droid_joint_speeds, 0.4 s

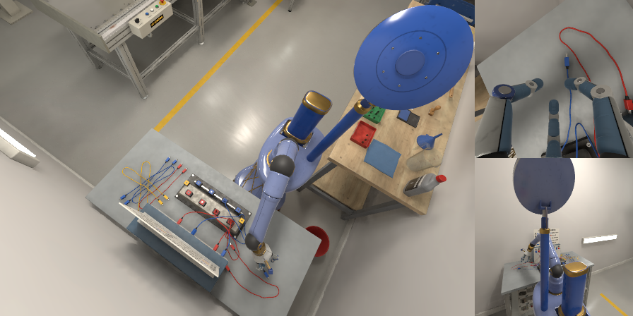R joints -2 36 10 91 30 48 53, 580 199 137, 7 48 -88, 48 -78 -39, 40, tips 0 -28 146, 24 14 147, -24 14 147. Torso joints 559. Base. Camera 661 -23 1315, -35 -15 -92, -54 84 7

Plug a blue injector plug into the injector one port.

[0.19, 0.19, 0.14, 0.17, 0.67, -0.41, 0.25, 0.72, 0.000, 0.000, 0.000, 0.000, 0.000, 0.000, 0.000, 0.000, 0.000, 0.000, 0.000, 0.000, 0.000]
